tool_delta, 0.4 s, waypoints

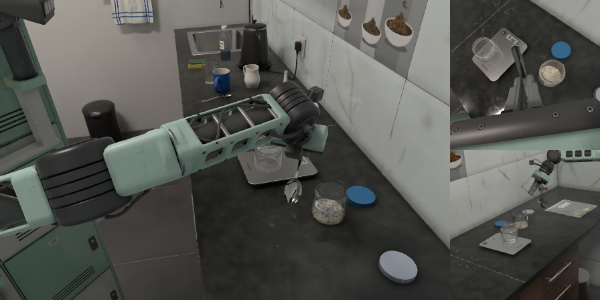R 159 442 639, 26 78 57, 91 0 -42, 9. Camera 659, -2 56 83, 100 4 0

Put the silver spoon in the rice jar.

R528537480496549501491
